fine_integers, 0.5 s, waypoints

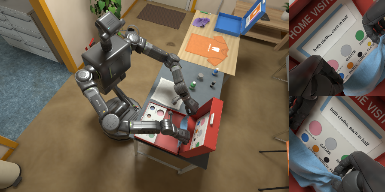R 685 -55 928, 12 7 -99, 85 50 14, 0, tips 16 41 122, 20 56 125, 4 56 125, -13 52 122, -28 54 109. L 637 109 954, 14 0 -99, -99 2 -14, 0, tips 14 -38 125, 21 -50 126, 4 -48 126, -13 -47 121, -28 -49 110. Base. Camera 657 -475 1949, -30 43 -85, 78 62 3
68475,-5499,92818,15264,26587,1945,0,1570,4142,12232,2046,5597,12472,413,5585,12456,-1267,5223,12192,-2761,5430,10928,63675,10902,95381,-21260,21696,-1496,0,1446,-3807,12516,2099,-5047,12569,442,-4816,12583,-1272,-4728,12137,-2770,-4870,10961,0,0,0

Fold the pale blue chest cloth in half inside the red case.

68477,-5509,92815,15256,26589,1944,0,1587,4521,12108,2030,5290,12369,420,5581,12445,-1266,5206,12189,-2754,5426,10929,63671,10888,95381,-21255,21694,-1498,58,1576,-5154,12075,2010,-4229,12262,469,-4372,12344,-1272,-4722,12138,-2762,-4867,10961,-9,2,-3
